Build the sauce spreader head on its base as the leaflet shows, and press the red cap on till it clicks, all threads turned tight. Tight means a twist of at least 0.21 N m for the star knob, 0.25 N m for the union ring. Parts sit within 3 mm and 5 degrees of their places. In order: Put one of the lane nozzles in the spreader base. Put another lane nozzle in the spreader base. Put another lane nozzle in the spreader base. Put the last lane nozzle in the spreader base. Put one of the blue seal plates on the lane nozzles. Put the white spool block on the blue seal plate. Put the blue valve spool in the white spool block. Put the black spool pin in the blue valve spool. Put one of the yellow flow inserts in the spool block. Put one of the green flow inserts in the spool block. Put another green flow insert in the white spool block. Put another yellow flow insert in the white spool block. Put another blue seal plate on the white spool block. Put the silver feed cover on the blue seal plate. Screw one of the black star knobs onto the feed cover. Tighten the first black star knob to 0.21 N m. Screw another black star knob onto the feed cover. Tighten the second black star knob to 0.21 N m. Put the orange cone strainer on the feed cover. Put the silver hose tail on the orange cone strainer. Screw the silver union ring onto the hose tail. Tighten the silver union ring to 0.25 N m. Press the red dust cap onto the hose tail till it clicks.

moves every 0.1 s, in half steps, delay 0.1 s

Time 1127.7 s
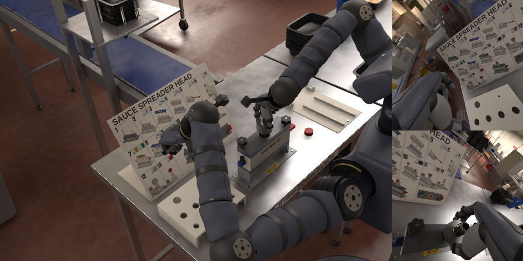C541 R533719504499600499486500599042t506518623i525574625m507576626r490543555l478542551e597648529 L472704459500600500579500439029t516484607i516422608m506457574r490460566l478461560e502691372

R506498498501538497500t521536490e465534504
R506498498499526498500t523536489
Rt524536489m497478493
R504498499500508500500t526536488i495482495m497478492e494506500
hold
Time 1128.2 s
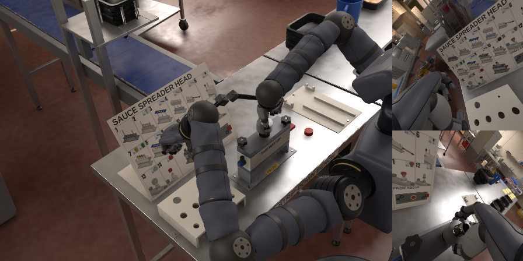C541 R533719504500600500516500599041t503518623i526573625m508576626r490543555l478542551e589655530 L472704459500600500579500439029t516484607i516422608m506457574r490460566l478461560e502691372

hold
Rt518527494i496487497m498484495
Rt506508500i499496499m499495499
Rt500499500i500501500m500501500
Rt500498500i500502500m500502500
R501498497t501497500i500503500m500503500
